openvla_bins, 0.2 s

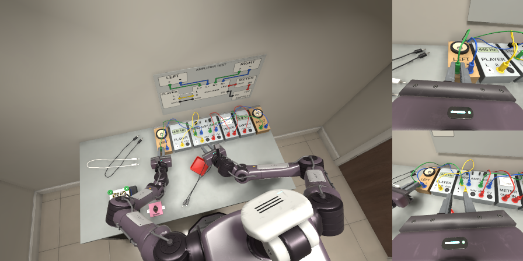R 53 88 1187, -41 -40 82, 87 -44 22, 27. L -202 111 1288, -12 -66 74, 99 -11 6, 11. Base. Camera 2067, 0 -45 -89

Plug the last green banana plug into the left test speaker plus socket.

128 128 127 128 128 128 61 128 128 127 128 128 128 0 128 128 128
